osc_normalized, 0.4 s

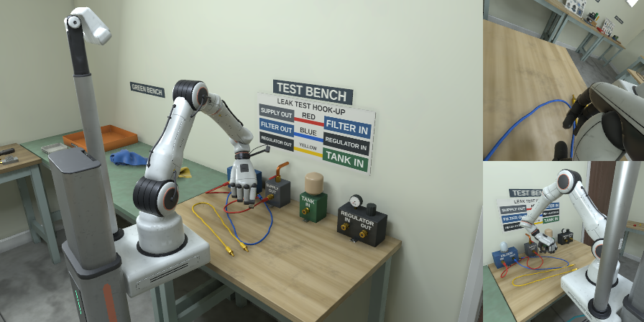R 511 93 88, 1 0 -100, -57 -82 0, 13, tips 24 42 154, 25 91 157, 9 62 105, -14 57 94, -31 55 84. Base. Camera -395 -1084 874, 55 75 -37, 80 -60 -3

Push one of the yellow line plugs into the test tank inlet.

[-0.303, -0.135, -0.035, 0.001, 0.000, -0.467, 0.80, 0.000, 0.000, 0.000, 0.000, 0.000, 0.000, 0.000, 0.000, 0.000, 0.000, 0.000, 0.000, 0.000, 0.000, 0.000, 0.000, 0.000, 0.000]
